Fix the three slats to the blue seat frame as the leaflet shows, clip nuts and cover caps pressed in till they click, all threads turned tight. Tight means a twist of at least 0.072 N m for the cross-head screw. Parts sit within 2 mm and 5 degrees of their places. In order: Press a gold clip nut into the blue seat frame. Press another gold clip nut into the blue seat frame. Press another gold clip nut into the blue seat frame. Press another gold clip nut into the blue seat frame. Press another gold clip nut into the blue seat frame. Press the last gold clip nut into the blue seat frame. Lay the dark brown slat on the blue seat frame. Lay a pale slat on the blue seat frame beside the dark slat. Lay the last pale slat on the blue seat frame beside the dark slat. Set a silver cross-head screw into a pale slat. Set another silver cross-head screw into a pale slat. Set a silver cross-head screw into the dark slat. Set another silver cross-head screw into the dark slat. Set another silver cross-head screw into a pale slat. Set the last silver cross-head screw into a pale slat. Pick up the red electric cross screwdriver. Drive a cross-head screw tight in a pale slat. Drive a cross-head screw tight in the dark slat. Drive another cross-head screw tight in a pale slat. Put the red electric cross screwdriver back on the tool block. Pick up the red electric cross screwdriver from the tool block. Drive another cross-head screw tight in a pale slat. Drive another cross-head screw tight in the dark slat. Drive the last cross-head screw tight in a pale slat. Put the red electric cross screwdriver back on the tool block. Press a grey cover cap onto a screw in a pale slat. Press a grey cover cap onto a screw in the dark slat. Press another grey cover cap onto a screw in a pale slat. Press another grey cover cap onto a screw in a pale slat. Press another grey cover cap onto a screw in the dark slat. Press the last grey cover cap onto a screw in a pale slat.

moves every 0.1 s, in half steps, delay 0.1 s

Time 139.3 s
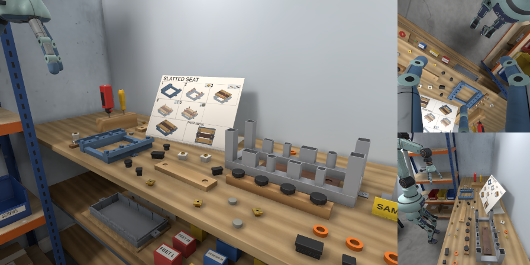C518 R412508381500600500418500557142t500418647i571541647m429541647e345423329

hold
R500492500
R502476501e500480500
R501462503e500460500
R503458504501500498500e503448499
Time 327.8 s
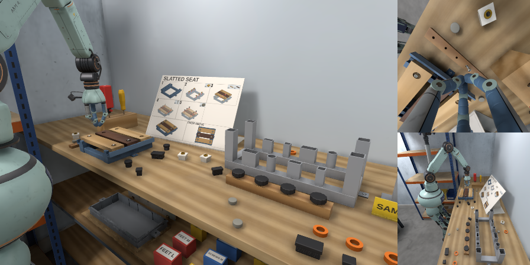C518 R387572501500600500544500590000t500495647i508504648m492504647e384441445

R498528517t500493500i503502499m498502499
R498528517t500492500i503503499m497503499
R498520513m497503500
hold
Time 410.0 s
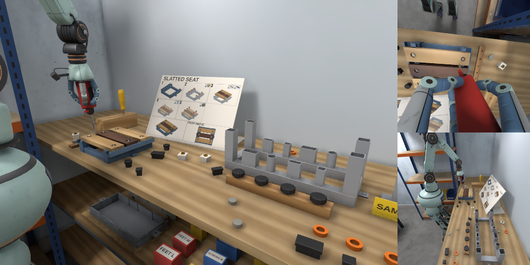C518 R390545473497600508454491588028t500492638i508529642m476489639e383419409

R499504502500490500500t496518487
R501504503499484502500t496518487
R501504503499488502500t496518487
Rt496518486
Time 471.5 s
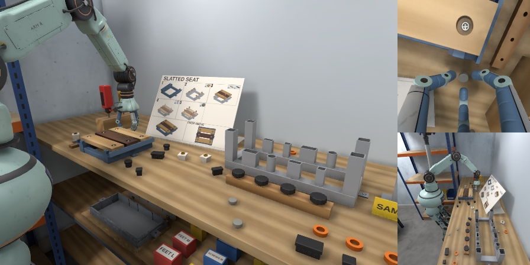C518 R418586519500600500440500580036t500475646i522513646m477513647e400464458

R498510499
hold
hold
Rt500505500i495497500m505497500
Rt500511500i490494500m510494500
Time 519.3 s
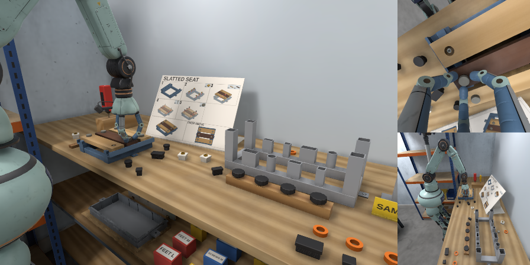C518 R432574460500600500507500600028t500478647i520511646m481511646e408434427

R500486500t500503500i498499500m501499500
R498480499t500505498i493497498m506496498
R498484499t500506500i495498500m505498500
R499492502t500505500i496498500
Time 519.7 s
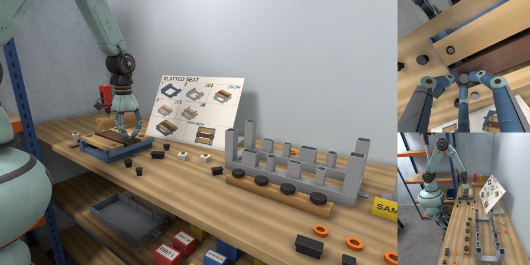C518 R432571460500600500507500600019t500483646i515509646m485509646e407432425

Ri497498501m503499501
Rt500503500i496497500m504497500
Rt500503499i497498498m503498498
R500502500t500507497i493496496m507495496
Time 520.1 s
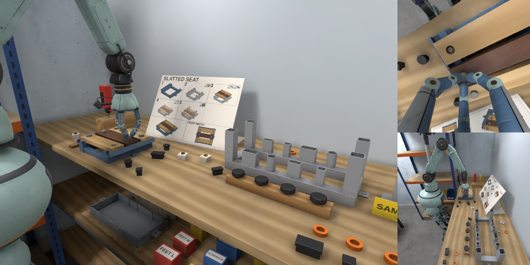C518 R432570460500600500507500600011t500487647i512507647m488507647e406432425

R500504500t500502499i497499499m502499499
R500504500t500503498i495497498m505497498
R500506500t500504498i493496497m507496497
R500508500t500505498i492496496m508496496
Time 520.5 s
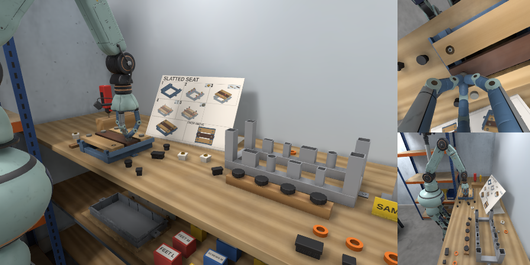C518 R432571460500600499507501600001t500491645i507504644m492504644e407433425

R500512500t500502499i497498498m503498498
R500518500t500497502i502501502m498502502
R500524500t500501500i498499500m502499500
R500528500t500503499i494497498m506497498
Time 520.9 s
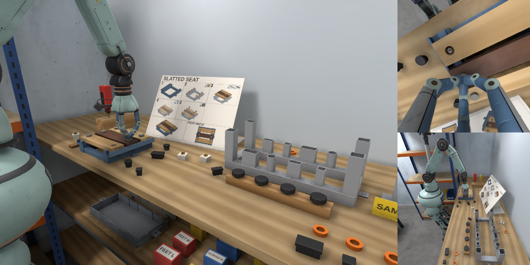C518 R432572460500600500507500600000t500492644i506503643m494503643e407433426

Rt500504498i493497497m506497497
R500530500
Rt500504499
R500528500m506497498
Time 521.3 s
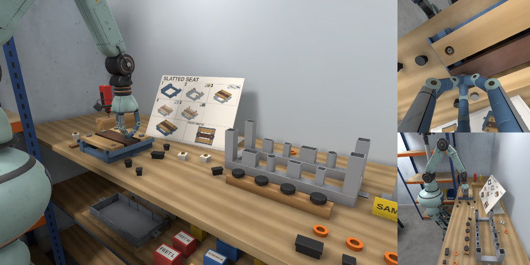C518 R432572460500600500507500600000t500492643i506503643m494503643e407433426

hold
R500530500
R500534500
R500536500
R500540500
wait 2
R501518503t500502500i495496499m505497499
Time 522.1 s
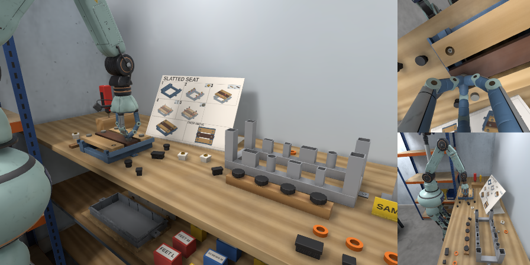C518 R432572460501600500507500600000t500493643i506504643m495503642e407433426

R501498503i495497499m504497499
R500492500t500500501i498499500m501499500
R500490500t500494501i505503501m495504501
Rt500482502i516510502m484510502
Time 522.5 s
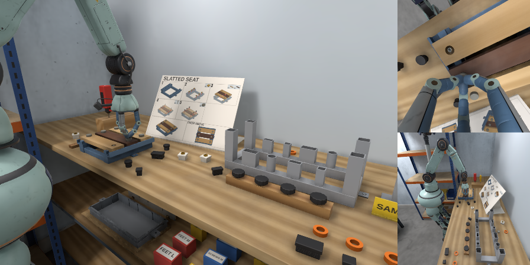C518 R432571460500600499507501600000t500491645i507503644m494503644e407433425

R500498500i516510502m484510502
Rt500488501
Ri506503501
hold
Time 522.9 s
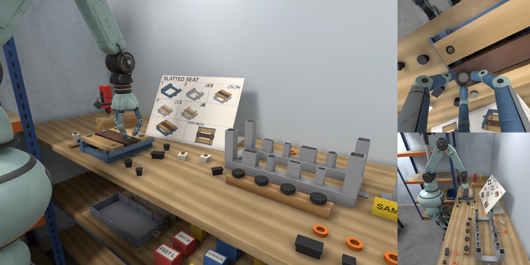C518 R432570460500600500507500600036t500474647i522513646m478513646e406432425

hold
R500506500
R500510500
R500516500
R500518500
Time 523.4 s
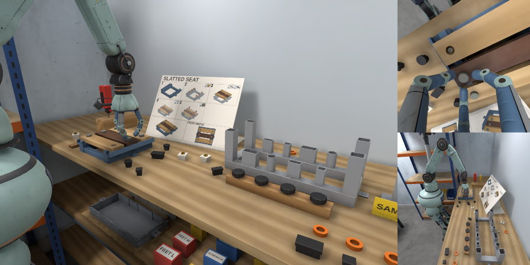C518 R432572460500600499507501600038t500473647i523513647m477514646e407433426

R500514500
R500510500
hold
hold
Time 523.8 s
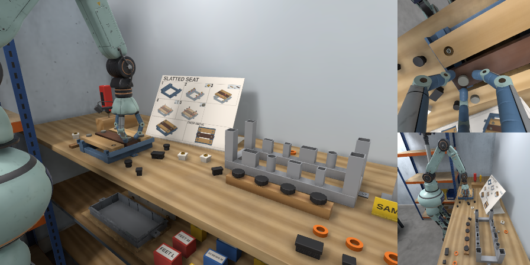C518 R432574460500600500507500600038t500473647i523513646m477513646e408434427

Rt500506500i495498500m504498500
Rt500512500i490495500m509495500
Rt500512500m510495500
Rt500501500i497498500m501499500
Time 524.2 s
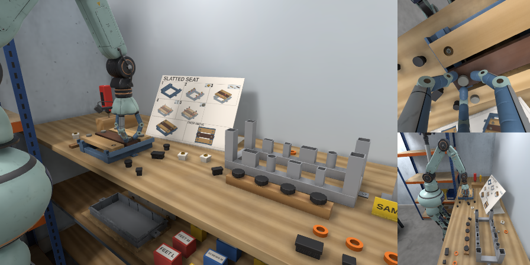C518 R432574460500600500507500600025t500481647i518511647m481511646e408434427

Rt500504498i495497498m505497498
Rt500505498i493496497m506496497
Rt500506498
hold
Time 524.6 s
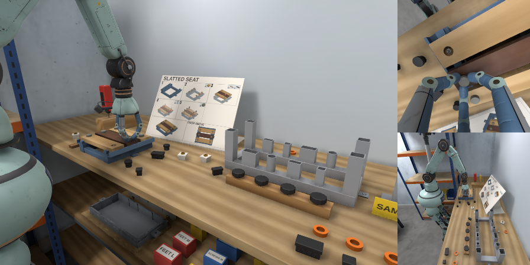C518 R432574460500600500507500600017t500485646i514508646m485509646e408435427

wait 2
R497504496
R494504495
hold
Rt500503499i497497498m504498498
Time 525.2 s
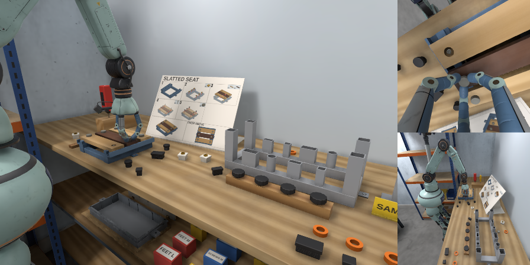C518 R432574460500600500507500600017t500485646i514509646m485509646e408434427

Rt500501500i499499500m502499500
Rt500499500i501501500m499501500
Rt500496500i503502500m497502500
Rt500496500i504502500m496502500
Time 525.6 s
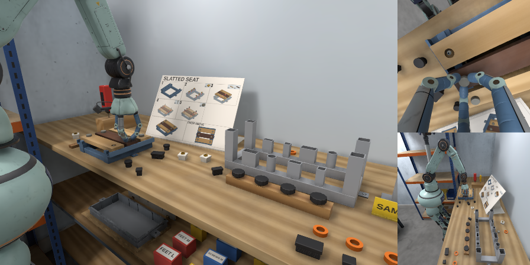C518 R431574459500600500507500600018t500484646i514509646m484509646e408434427

hold
Rt500497501
Rt500497501
Rt500497501i502501501m497501501
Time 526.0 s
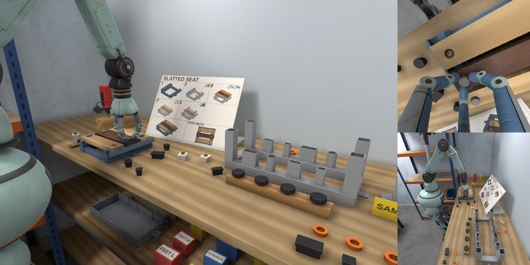C518 R431574459500600500507500600022t500482645i516510645m482510645e408434427

Rt500496501i503502501m497502501
R501502498
R501498498
R500494500t500503501i498498501m502499501
R501486503t500509501i492494501m508495501
R503478504t500505500m509494500
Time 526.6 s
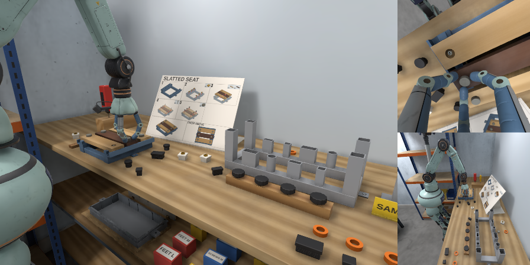C518 R431574459500600499507501600028t500480646i518512646m480512646e408434427

R503482504t500505500i496497500m504497500
R504492502i498499499
Rt500505498i495497497m504498498
Rt500502500i498499500m503498500
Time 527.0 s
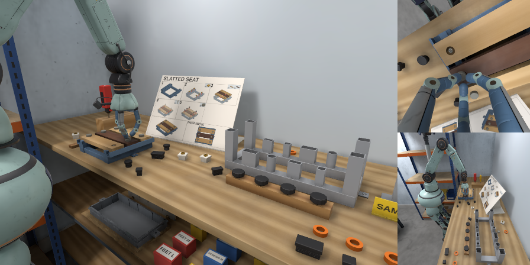C518 R432570460500600500507500600011t500487647i511506646m487507647e406432425

R500502500t500503499i496498499m504498499
Rt500504498i495497497m505497497
R500504500t500499501i501501501m500500501
Rt500498501
